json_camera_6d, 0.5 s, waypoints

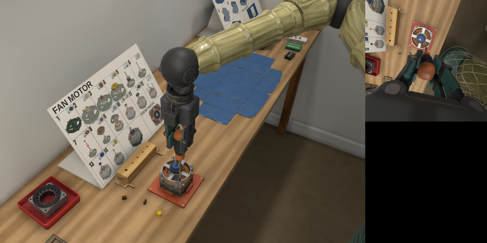R -7 50 941, -1 73 68, 86 35 -37, 27. Camera 921, 0 -74 -68
{"arm": {"position": [-0.007, 0.050, 0.941], "rotation": [0.506, -0.584, 0.635, 0.863, 0.348, -0.367], "gripper": 0.027}}

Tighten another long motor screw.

{"arm": {"position": [-0.007, 0.052, 0.944], "rotation": [0.999, -0.021, 0.027, 0.034, 0.676, -0.736], "gripper": 0.000}}
